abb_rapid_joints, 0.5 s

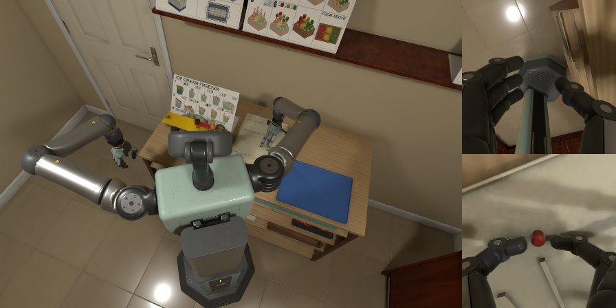R joints 87 55 -121 69 -58 11 -24, 533 -497 11, -3 2 -100, -66 75 3, 25, tips 0 -22 129, 23 102 129, 0 20 131, -23 102 129. L joints 118 59 -129 114 -70 7 -100, 466 341 170, 0 0 -100, 48 -88 1, 38, tips 0 29 145, 23 -27 146, 0 -27 146, -23 -27 146. Torso joints 840. Base. Camera -310 22 1327, 51 -15 -85, -24 -97 3
T_ROB_R: MoveAbsJ [86.8,54.8,-121.3,68.8,-58.3,11.3,-24.4], vmax, fine, tool0;
T_ROB_R: g_MoveTo 25.0;
T_ROB_R: Set_thumb [0.0,-22.4,129.0];
T_ROB_R: Set_index [23.0,102.3,129.2];
T_ROB_R: Set_middle [0.0,20.3,130.7];
T_ROB_R: Set_ring [-23.0,102.3,129.2];
T_ROB_L: MoveAbsJ [117.8,58.7,-129.3,114.4,-70.2,6.6,-99.5], vmax, fine, tool0;
T_ROB_L: g_MoveTo 38.3;
T_ROB_L: Set_thumb [0.0,28.7,144.7];
T_ROB_L: Set_index [23.0,-26.6,146.3];
T_ROB_L: Set_middle [0.0,-27.2,146.2];
T_ROB_L: Set_ring [-23.0,-26.6,146.3];
Set_torso [840.1];
Set_base [0.0,0.0,0.0];

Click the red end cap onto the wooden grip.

T_ROB_R: MoveAbsJ [85.9,54.5,-121.1,68.1,-57.8,11.4,-24.0], vmax, fine, tool0;
T_ROB_R: g_MoveTo 18.9;
T_ROB_R: Set_thumb [0.0,-18.3,129.0];
T_ROB_R: Set_index [23.0,102.3,129.1];
T_ROB_R: Set_middle [0.0,16.3,130.7];
T_ROB_R: Set_ring [-23.0,102.4,129.1];
T_ROB_L: g_MoveTo 38.4;
T_ROB_L: Set_thumb [0.0,28.7,144.8];
T_ROB_L: Set_index [23.0,-26.7,146.3];
T_ROB_L: Set_middle [0.0,-27.1,146.2];
T_ROB_L: Set_ring [-23.0,-26.7,146.2];
Set_base [0.0,-0.1,0.0];
